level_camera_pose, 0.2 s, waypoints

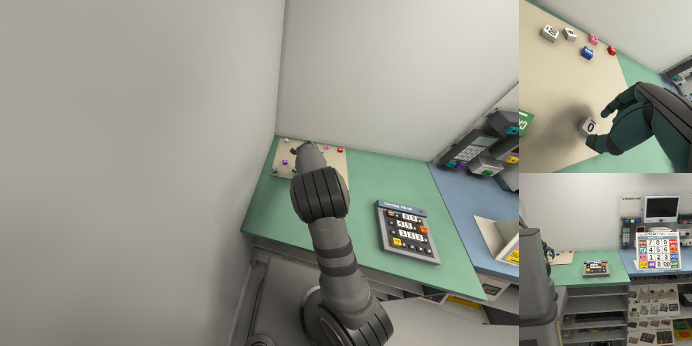R 250 597 501, 0 100 0, 86 0 50, 19, tips 12 17 104, 13 61 105, 5 37 62. Base. Camera 638, 0 77 64, 100 0 0
R562649375500600500586500550019t500500500i500500500m500500500 B500500500

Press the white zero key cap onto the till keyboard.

R562653376500600500586500550021t500499500i500501500
